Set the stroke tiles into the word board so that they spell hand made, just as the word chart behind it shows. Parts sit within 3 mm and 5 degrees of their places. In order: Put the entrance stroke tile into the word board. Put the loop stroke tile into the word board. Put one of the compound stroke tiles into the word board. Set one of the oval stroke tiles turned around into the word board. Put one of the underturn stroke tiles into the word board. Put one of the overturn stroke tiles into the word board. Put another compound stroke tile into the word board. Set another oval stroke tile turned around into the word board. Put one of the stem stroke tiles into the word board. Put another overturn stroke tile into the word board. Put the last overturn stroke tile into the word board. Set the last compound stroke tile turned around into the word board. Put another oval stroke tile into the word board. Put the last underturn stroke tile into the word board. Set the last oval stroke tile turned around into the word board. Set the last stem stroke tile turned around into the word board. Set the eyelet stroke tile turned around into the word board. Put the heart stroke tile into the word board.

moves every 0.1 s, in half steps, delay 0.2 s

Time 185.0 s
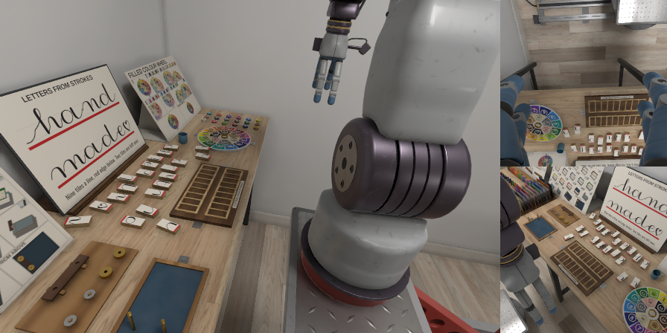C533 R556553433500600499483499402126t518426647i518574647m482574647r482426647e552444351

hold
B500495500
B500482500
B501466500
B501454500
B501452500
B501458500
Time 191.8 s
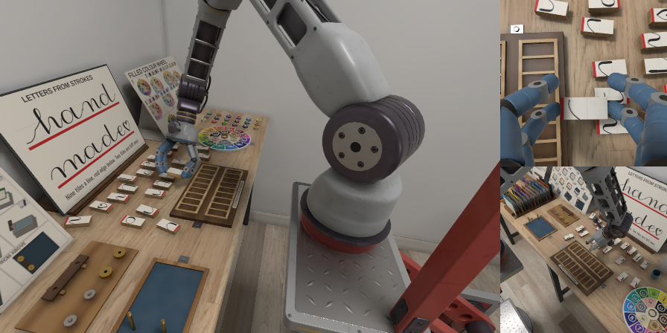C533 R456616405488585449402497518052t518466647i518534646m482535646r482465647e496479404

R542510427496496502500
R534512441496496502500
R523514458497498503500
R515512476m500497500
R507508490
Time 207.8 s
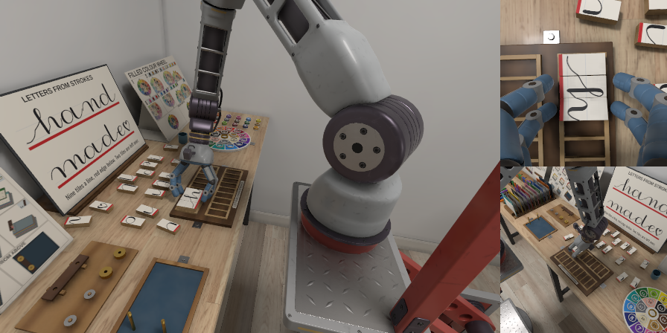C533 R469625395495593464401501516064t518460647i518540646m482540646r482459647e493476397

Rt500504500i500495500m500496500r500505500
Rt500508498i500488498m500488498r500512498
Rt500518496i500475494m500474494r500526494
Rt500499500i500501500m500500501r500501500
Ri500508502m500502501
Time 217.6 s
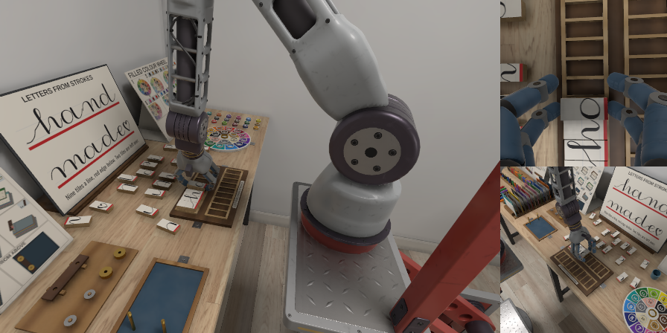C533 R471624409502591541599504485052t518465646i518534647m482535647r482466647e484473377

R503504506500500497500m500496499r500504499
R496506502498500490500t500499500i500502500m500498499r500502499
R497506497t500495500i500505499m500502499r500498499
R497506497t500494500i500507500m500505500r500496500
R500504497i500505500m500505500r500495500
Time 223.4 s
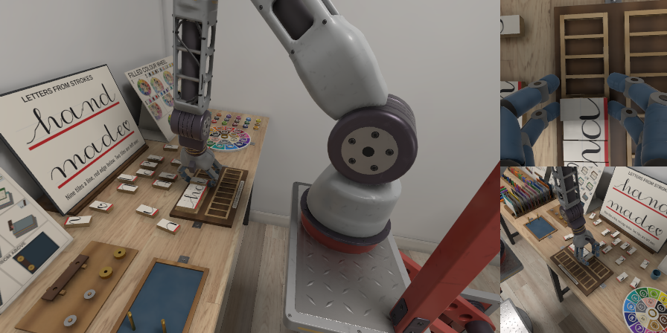C533 R472624416502591541599504485051t518466646i518534646m482535647r482465647e486474382

R496506502498500490500t500498500i500502500m500498499r500501499
R497508497498500493500t500494500i500506500m500503499r500497499
R498506496t500493500i500507500m500505499r500495500
Rm500506500r500495500
R500500500m500505500r500496501
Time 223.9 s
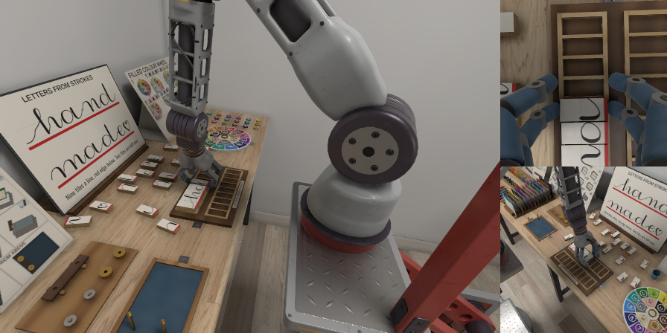C533 R472626416507591540599500485060t518461646i518538646m482537646r482463646e484475382

Rm500502500
Rm500501500
R500498500
R500486500
R499474504
R498466523
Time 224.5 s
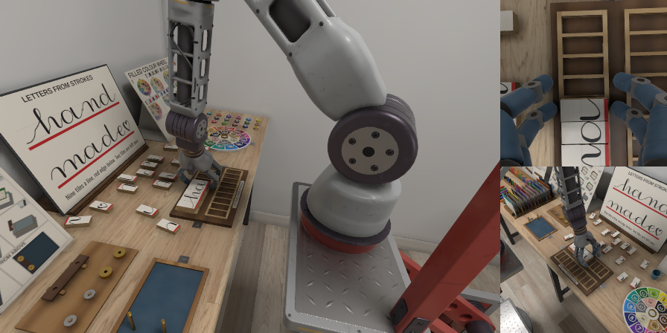C533 R472625416506591540599500484065t518459646i518541646m482541646r482459647e485474382

R494466550503500500500
R491474577504498498500
R487484595504498498500
R487490604504498498500
R487494606506498500500
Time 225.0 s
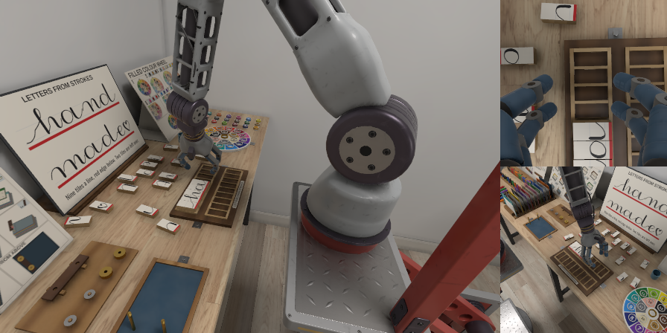C533 R470618431507590542599500485065t518459646i518541646m482541646r482459647e492471387

R487500606
R487504606506498500500
R485508607506498500500
R486510602506498500500
R488512591
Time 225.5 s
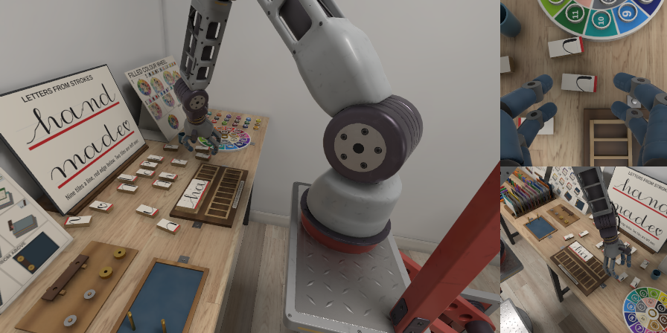C533 R467618459506589545599500487065t518459646i518541646m482541646r482459647e494478401

R489514575504500501500
R492516553
R495514531503498500500
R498508514
hold
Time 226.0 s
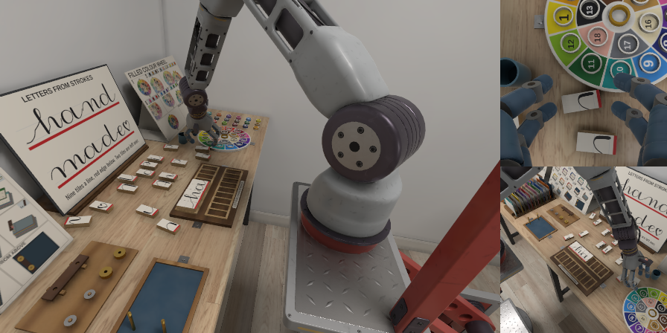C533 R464622477506588548599500487065t518459646i518541646m482541646r482459647e495486410

R500500500
hold
R500504500
R497520500500494500500
R494536500500486500500t500502500i500498500m500498500r500502500
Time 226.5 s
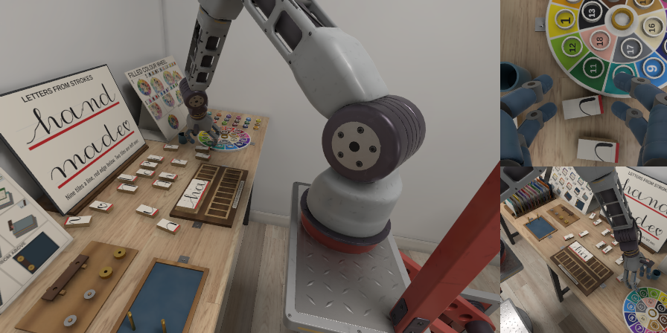C533 R464623478506587548599500488065t518459646i518541646m482541646r482459647e494487411

R497534500t500505500i500495500m500495500r500505500
R500520500500496500500
R500510500t500505500i500495500m500495500r500505500
Rt500509499i500487498m500487498r500513498
Rt500520495i500471492m500471492r500529492
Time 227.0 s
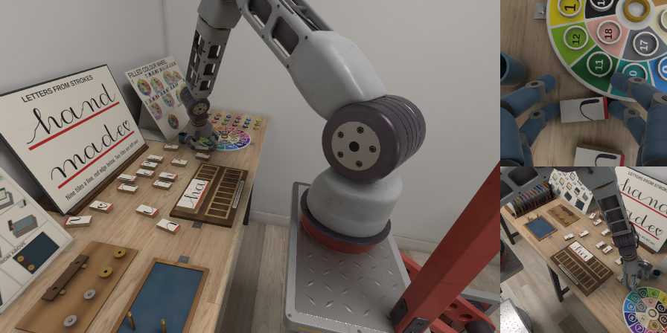C533 R464629478503588548600500494056t518464646i518536646m482537646r482463647e493491413

R500498500t500525493i500465488m500463488r500537487
R500488500t500493501i500509502m500501501r500499500
R500474497t500484504
R502464483r500499501
R506458464499504501500i500511502
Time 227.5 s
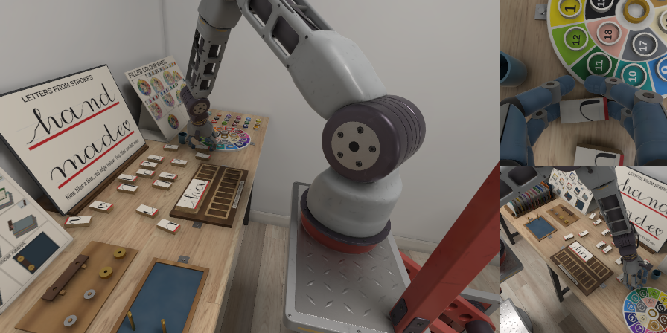C533 R464627477503588548600500494035t518472645i518523645m482535647r482465646e494489412

R511460439497506503500
R515468418496508502500
R517478406496508502500
R517486406496508502500
R519494405494508503500m500499500r500502499
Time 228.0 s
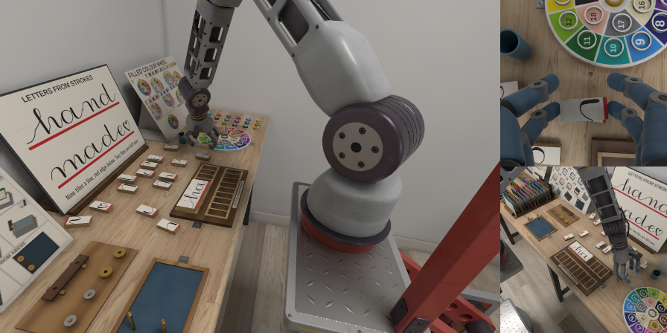C533 R467617460503589546599502489051t518466646i518534647m482535647r482464647e496477401

R517498403494508503500
R518502402494510503500r500502499
R516506405496510502500m500498500
R516510416496508502500r500502500
R514512430496506502500
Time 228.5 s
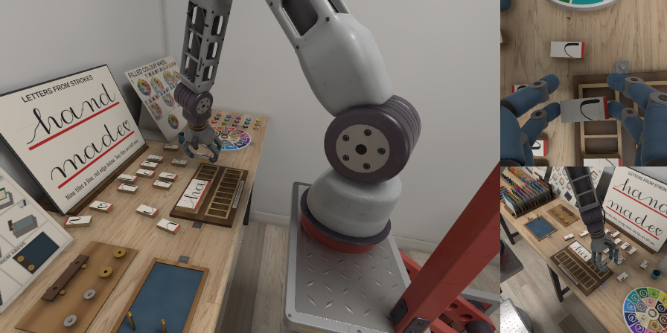C533 R471617435505590543598504481051t518466646i518534647m482535647r482465646e494470389

R510514452
R506516470499502501500m500497499
R502510486
Rr500503500
R500500500
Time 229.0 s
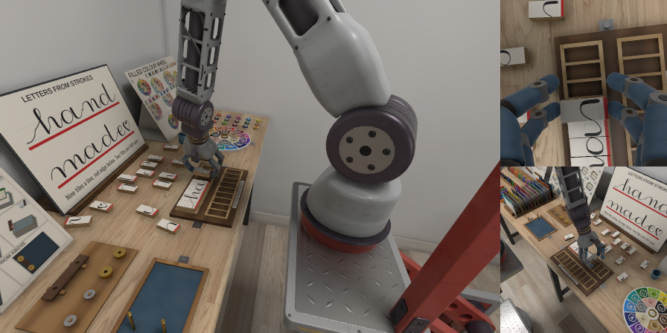C533 R473620423505591541597505478051t518466646i518534647m482535647r482465647e490471385

hold
R500502500
R500510500m500497500
R500520500499498501500
R500522500
R500518500500498500500
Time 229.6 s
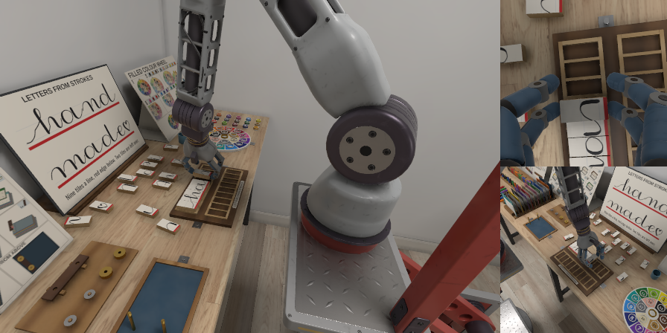C533 R473622423504591541598505478051t518466646i518534647m482535647r482465647e489472386

R501510501
R504506504r500504499
R503504503500500494500
R497506500497500489500t500498500i500502500m500498500r500502499
R496506499t500495500i500506500m500502500r500498500
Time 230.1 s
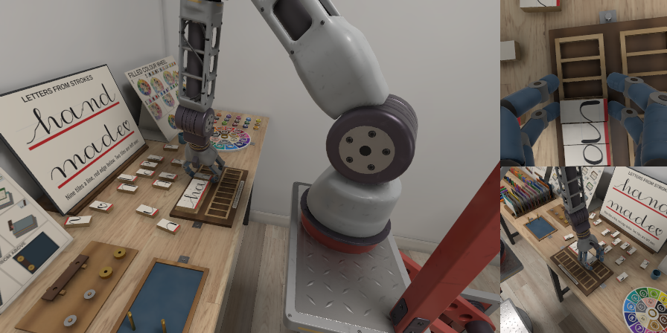C533 R474625423505591541598504479051t518466646i518534647m482534647r482465647e487475387

R497506497i500505500m500503500r500497500
Rm500504500r500497500
Rr500497500
Rm500503500
hold
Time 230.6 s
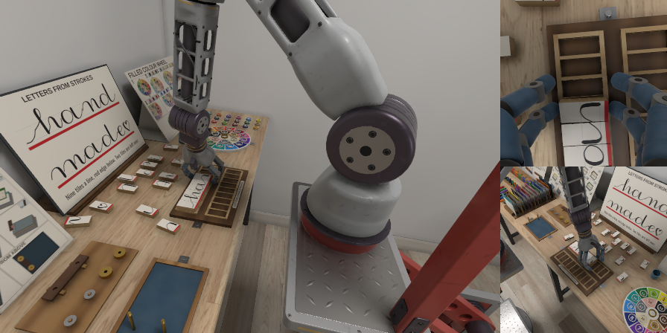C533 R473626423508591540598500479061t518461646i518539647m482538647r482462646e486476387

R500500500504500498500m500503500
R500500494518500495500
R498498490534498493500m500501500
R497496489542496493500
R498496490544496495500t500502500i500498500m500498500r500502500
R498498493528498496500t500504500i500496500m500495500r500504500
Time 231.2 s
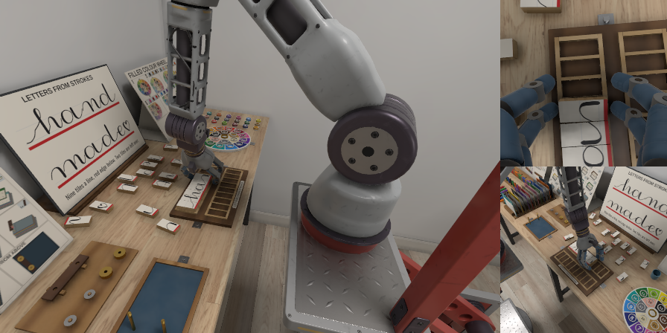C533 R473625422511583554598500480061t518461646i518539647m482540646r482461646e478480380

hold
R500498500503500500500t500501500i500498500m500498500r500502500
Rt500508499i500488498m500489498r500512498
R500500500t500501500i500499500m500499500r500501500
Rt500504499i500493499m500493499r500507499
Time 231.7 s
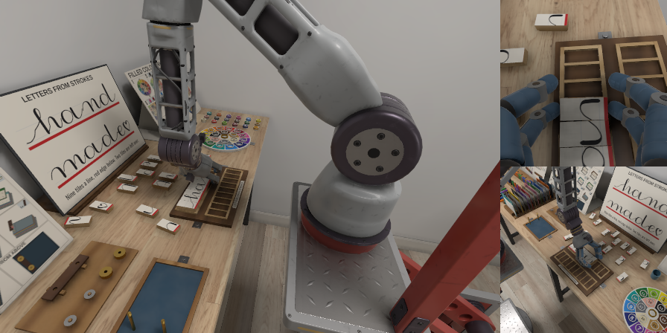C533 R473624421512573568598501482054t518465646i518535647m482536646r482464646e474484376

Rt500497501i500505501m500500501r500500501
hold
hold
R500498500m500498500r500501500
R500488500497500500500
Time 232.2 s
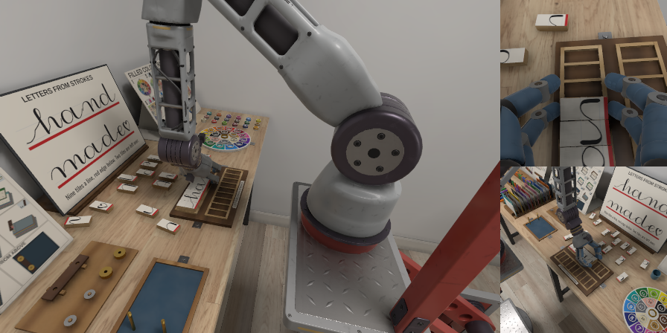C533 R473624421512573568598501482051t518466647i518533647m482536647r482465647e474484376

R500478503492500503500
R502476510473496508500
R502482513455494513500r500502499
R502488513458494513500m500498499
R500494508469496509500m500497499
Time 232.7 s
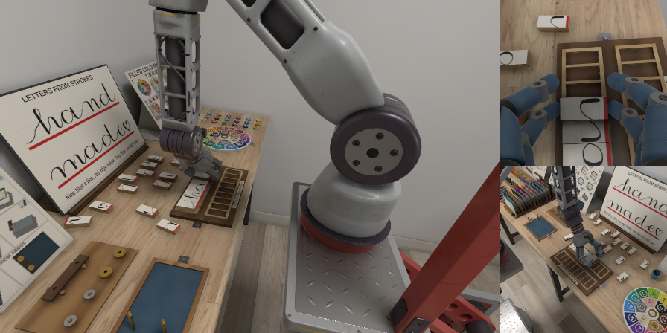C533 R473621422508582557599502483052t518466647i518534647m482535647r482465647e484474381

R500498503483498506500
hold
hold
Rr500503500
hold
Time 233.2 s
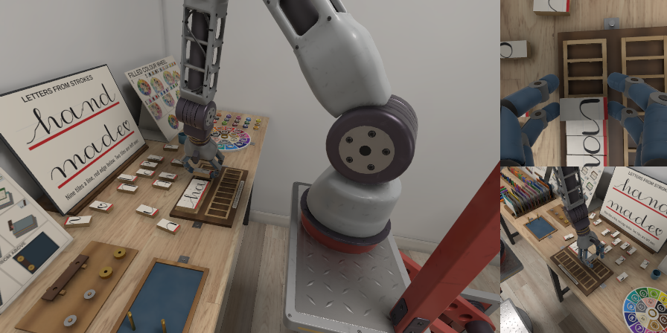C533 R473620423501591541599505485052t518466647i518534647m482534646r482465646e491470385

R500510500
R500522497500502500500
R500524497
R500518497
R501510501r500503500
R504506504500500497500
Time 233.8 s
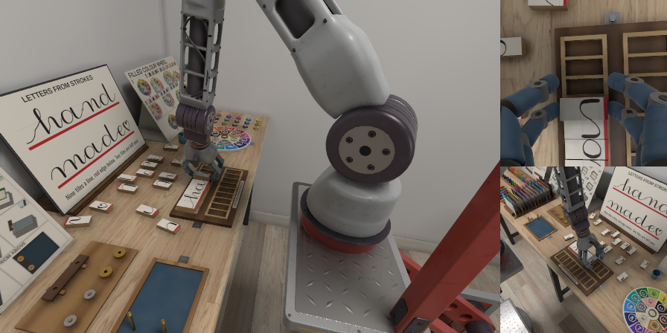C533 R473624422502591541599505484052t518466647i518534647m482535646r482465647e488474387

R502504504500502494500r500504500
R497506500498500490500t500498500i500502500m500499500r500502500
R497508497t500495500i500505500m500503501r500498500
R498506496m500504500r500497499
Rm500504500r500497499
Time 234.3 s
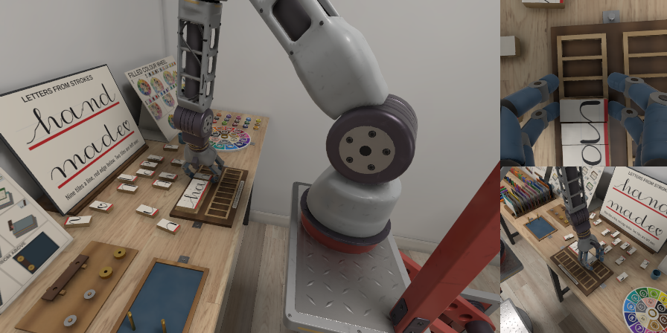C533 R473626423506591540599500484054t518465647i518535647m482535646r482465647e486476387

Rr500497500
R500502500m500503500
Rm500503500
R500502500504500498500m500504500
R500500497518500495500
R498496493535500495500m500504501
